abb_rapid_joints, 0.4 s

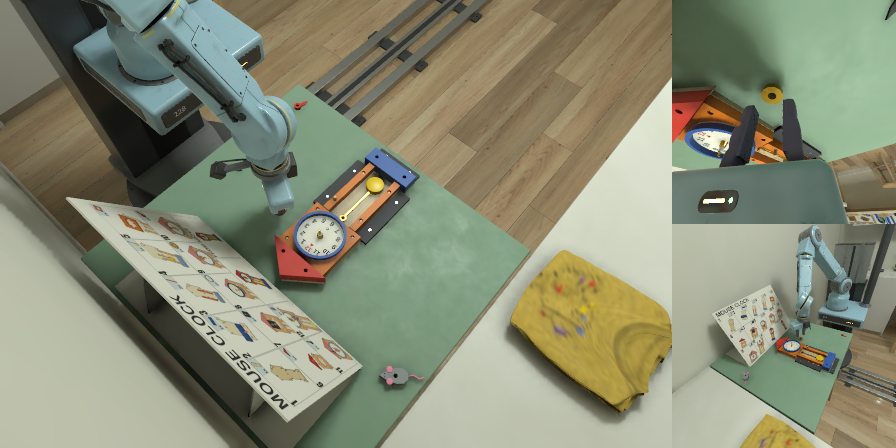R joints 33 41 32 115 -49 41 -44, 516 -73 801, 0 -1 -100, -87 50 -1, 30. Torso joints 445. Base. Camera 917 -363 1610, -30 35 -89, 74 67 1
MoveAbsJ [32.7,41.0,32.4,114.9,-49.2,40.5,-44.3], vmax, fine, tool0;
g_MoveTo 30.0;
Set_torso [445.4];
Set_base [0.0,0.0,0.0];

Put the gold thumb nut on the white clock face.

MoveAbsJ [30.4,43.5,29.3,115.5,-51.1,36.2,-40.3], vmax, fine, tool0;
g_MoveTo 34.0;
Set_base [0.0,0.2,0.0];
